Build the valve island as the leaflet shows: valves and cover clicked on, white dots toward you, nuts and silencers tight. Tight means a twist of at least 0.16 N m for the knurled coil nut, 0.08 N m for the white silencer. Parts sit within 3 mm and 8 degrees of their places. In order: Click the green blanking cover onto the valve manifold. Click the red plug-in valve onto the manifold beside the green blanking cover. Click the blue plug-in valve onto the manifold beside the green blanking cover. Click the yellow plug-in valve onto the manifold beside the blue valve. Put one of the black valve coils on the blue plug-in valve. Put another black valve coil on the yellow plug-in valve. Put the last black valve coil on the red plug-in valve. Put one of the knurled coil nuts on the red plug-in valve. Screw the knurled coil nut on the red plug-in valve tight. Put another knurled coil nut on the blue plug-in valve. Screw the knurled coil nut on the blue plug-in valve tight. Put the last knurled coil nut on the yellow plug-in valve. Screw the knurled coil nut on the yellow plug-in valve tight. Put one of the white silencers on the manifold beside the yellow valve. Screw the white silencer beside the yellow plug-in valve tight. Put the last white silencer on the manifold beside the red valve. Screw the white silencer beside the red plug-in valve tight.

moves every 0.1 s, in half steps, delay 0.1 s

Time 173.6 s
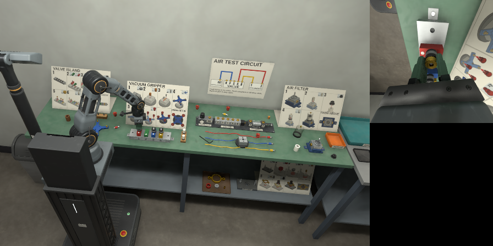C543 R445810567500600499496500600024e403698528

R499500501500620500500
R499500501500620500500
R499500501500622500500
R500500503500622500500
R500500503500620500500
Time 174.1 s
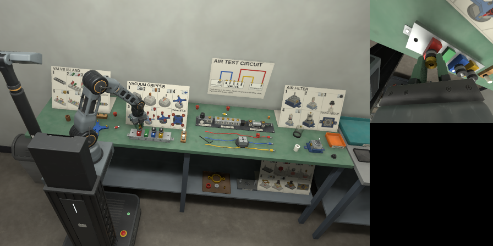C543 R445810566500600499592500539024e403698528

R500500503500620500500
R500500503500620500500
R501500501500622500500
R501500501500622500500
R501500501500620500500
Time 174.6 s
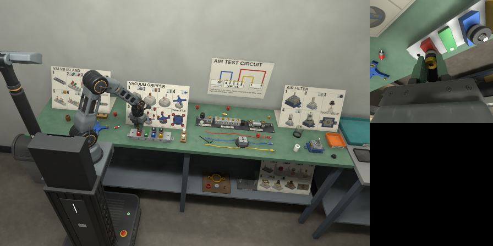C543 R445810567499600499577500436024e403698529

R501500501501620499500
R501500501501622499500
R501500501500622500500
R501500501500620500500
R501500501500620500500
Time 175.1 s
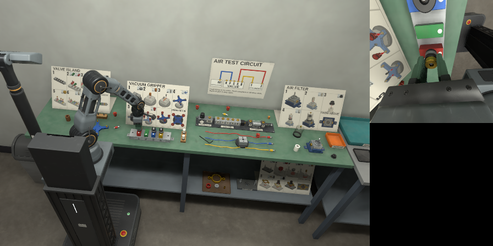C543 R445810567499600499479499402024e403698529

R501500501500620500500
R501500501500622500500
R500500500500614497500
R500500500500574497500
hold
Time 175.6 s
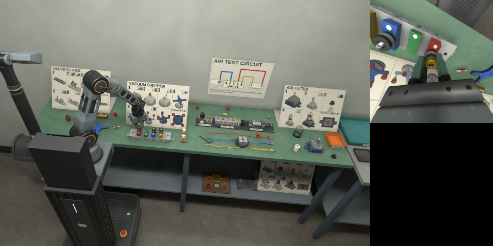C543 R445810567500600499408500460024e403698529

hold
hold
R500500500500502500514
R500500500500502500509
hold
hold
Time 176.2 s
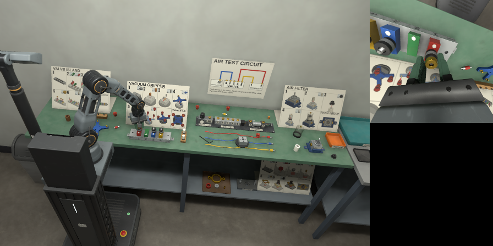C543 R445810567500600499407500462033e403698529

R499488501500498500500
R496466504500492500500
R476454521500476500510
R447458546500454500500
R423472567500440500500
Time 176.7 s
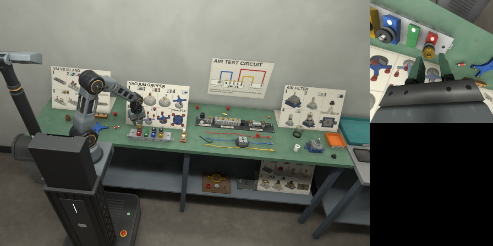C543 R440803571500600499415500447038e397696526

R414486575500436500500
R411494575500436503500
R411498575500436503500
R408500572501436501500
R406502569501436501500
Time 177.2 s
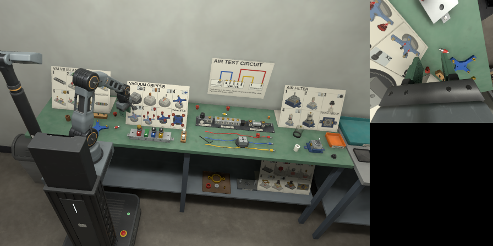C543 R419801589500600499453499412043e392696530

R401502559501434501500
R395502549500434500500
R389500535500436500500
R387500521500436503500
R385502502500434503500
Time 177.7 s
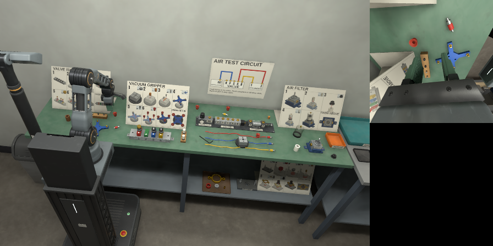C543 R390801602501600499515499401043e383697537

R384502487501434501500
R386500474501436501500
R390500462499436501500
R395500455499436501500
R395502449499436501500
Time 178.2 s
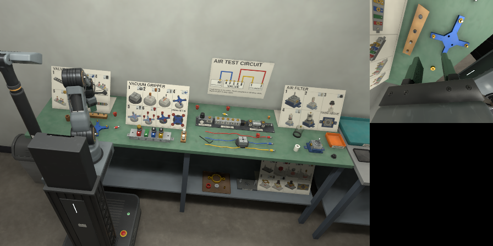C543 R361801595501600499567499426043e374696532

R396506447500434503500
R398518446499434501500
R409540452500436500500
R426568461500436500500
R449582474499442501500
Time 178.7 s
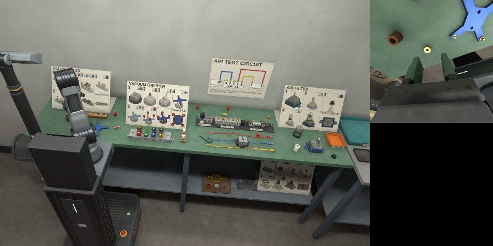C543 R338806583501600500595499470043e368696530

R472580485499450501500
R489562494499464501500
R497540497500478503500
R500520500501488501500
hold
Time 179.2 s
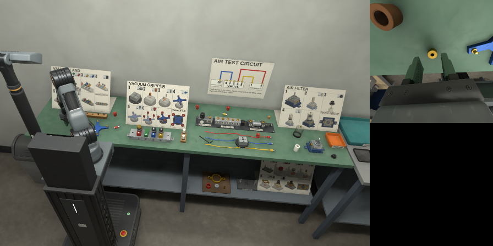C543 R333822580500600500600500505043e358702540

hold
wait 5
R501512499
R501522496
R503526494
R503524497
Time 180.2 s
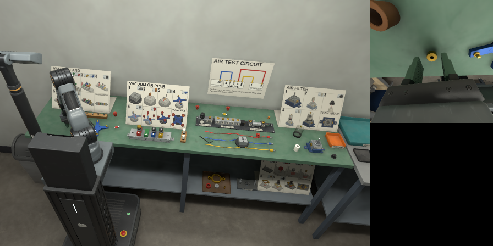C543 R333826580501600500600499505043e357704542

R501524499
R500522500
R500516500
R500512500
hold
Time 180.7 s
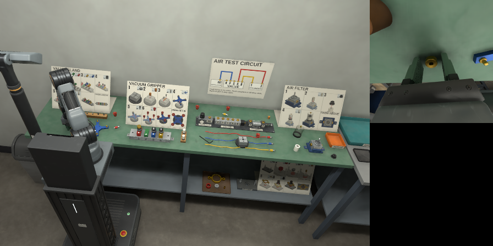C543 R333831579501600500600499505043e355706545

R500502500
hold
R500500500499500501473
hold
hold
hold
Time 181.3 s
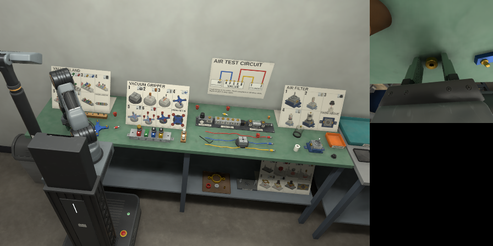C543 R333831579500600499600500505037e354707546

hold
hold
hold
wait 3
R501476499
R503448500
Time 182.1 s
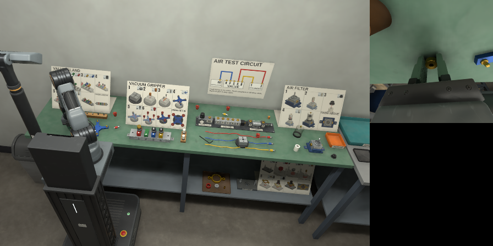C543 R333831579500600499600500505024e355706545

R504416501500502500500
R510396502
R531392506500504500500
R556404509
R583432514499504499500
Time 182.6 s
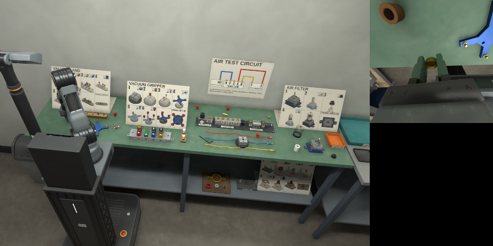C543 R338808580499600500600501503024e368695528

R603460517
R614484520500504497500
R619496519
R619500516501504499500
R620500515500504500500
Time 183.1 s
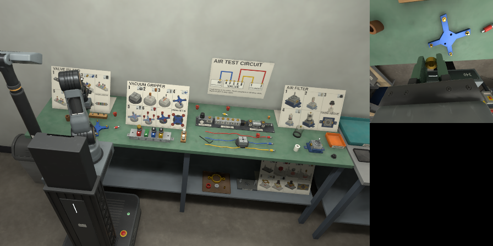C543 R365800584500600499600500501024e377693523

R621500510
R622502505500502497500
R620500498500504497500
R620500492500504497500
R619500485500504497500
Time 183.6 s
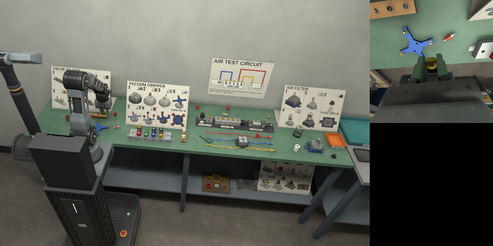C543 R396800586499600499600501497024e384693524

R619502479
R618502475499504499500
R618500472
R615500466500504500500
R615500461
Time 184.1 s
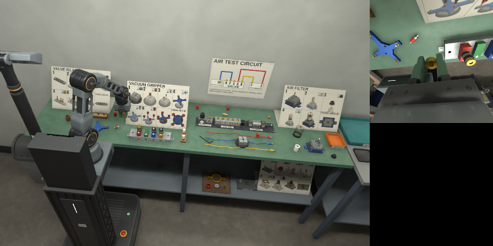C543 R426800580499600499600501495024e393695526

R614502459500504497500
R614502459
R612502458499504499500
R611502459
R597502465
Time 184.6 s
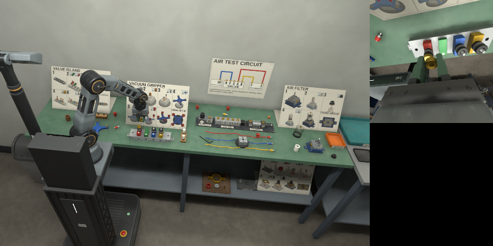C543 R455800569499600500600501491024e405698527

R575502471499502499500
R551502481
R530504491
R513502496
hold
